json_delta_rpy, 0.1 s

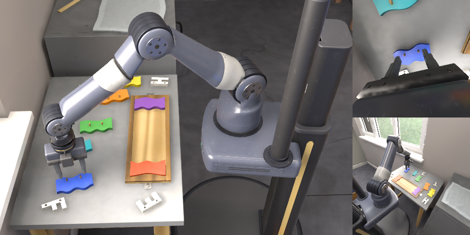R 564 247 897, 0 0 -100, -94 -35 0, 60. Base. Camera 174 1019 1921, 7 -71 -70, -100 -9 0

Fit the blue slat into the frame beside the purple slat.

{"arm": {"position": {"x": 0.1, "y": -0.1, "z": -5.6}}}
